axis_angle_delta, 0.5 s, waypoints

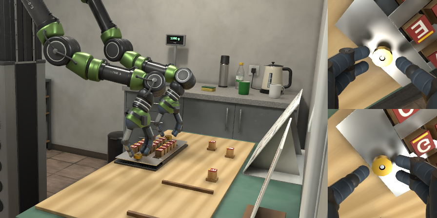R 562 -140 61, 2 4 -100, 48 87 5, 35, tips 0 -26 146, 12 25 147, -12 25 147. L 561 141 62, 3 4 -100, -74 -67 -5, 35, tips 0 27 146, 12 -25 146, -12 -26 147. Base. Camera 1074 -1175 442, -37 91 -19, 92 39 5

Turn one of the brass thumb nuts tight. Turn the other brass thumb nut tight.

right position: 0.3 0.0 0.1; rotation: -0.01 0.00 1.00 78.3; gripper: 3.5; thumb: 0.0 0.0 0.0; index: 0.0 0.0 0.0; middle: 0.0 0.0 0.0
left position: 0.2 -0.2 0.0; rotation: -0.01 0.00 1.00 78.5; gripper: 3.5; thumb: 0.0 -0.1 0.0; index: 0.0 0.0 0.0; middle: 0.0 -0.1 0.0
base: 0.0 0.0 0.0
